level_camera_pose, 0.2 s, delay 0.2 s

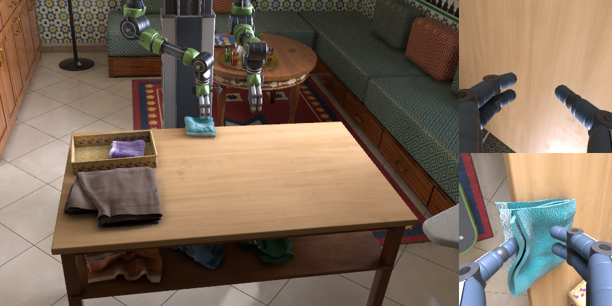R -60 989 1922, 10 85 -52, 16 -53 -83, 38, tips 0 -28 146, 12 26 147, -12 27 147. L 150 894 1839, 9 87 -49, -16 50 85, 47, tips 0 33 146, 12 -31 147, -12 -32 147. Base. Camera 1036, 3 52 85, 100 -5 0
R485747731510585448516447417038t500500500i500500500m500500500 L537724710509587451484550585047t500500500i500500500m500500500 B500500500

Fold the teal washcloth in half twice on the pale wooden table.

R485749731508590457517456412023t500508500i500491500m500492500 L537724710509587451484550585048
